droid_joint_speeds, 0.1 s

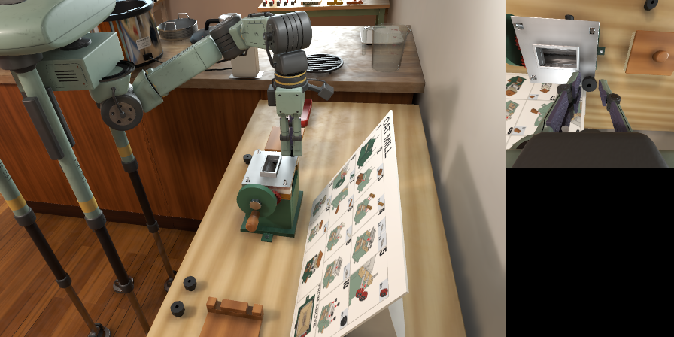R joints -26 111 76 87 -111 -104 118, 711 -187 169, 0 0 -100, 7 100 0, 31. Torso joints 618. Base. Camera 750 -908 645, -15 79 -60, 99 12 -9

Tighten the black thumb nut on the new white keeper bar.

[-0.06, 0.26, 0.25, -0.01, -0.24, 0.25, -2.07, 0.74, -0.002, 0.000, 0.000, 0.00]
